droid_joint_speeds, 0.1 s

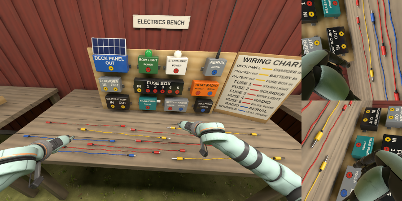R joints 26 57 -18 129 50 -87 16, 505 -290 151, 50 -50 -71, 71 71 0, 61, tips 13 -11 103, 13 89 104, 5 36 63. L joints 26 60 -17 129 51 -85 16, 505 297 153, 50 50 -71, -71 71 0, 61, tips 13 11 103, 13 -89 104, 5 -36 63. Torso joints 233. Base. Head -11 26. Camera 155 -19 578, 82 -17 -55, -19 -98 2

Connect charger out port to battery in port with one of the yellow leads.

[-0.02, 0.01, 0.01, 0.02, 0.00, 0.00, 0.01, 0.25, 0.000, 0.000, 0.000, 0.000, 0.000, 0.000, 0.000, 0.000, 0.000, -0.01, 0.01, 0.01, 0.03, 0.00, -0.01, 0.01, 0.25, 0.000, 0.000, 0.000, 0.000, 0.000, 0.000, 0.000, 0.000, 0.000, 0.000, 0.140, 0.262, -0.26, 0.00, 0.00]
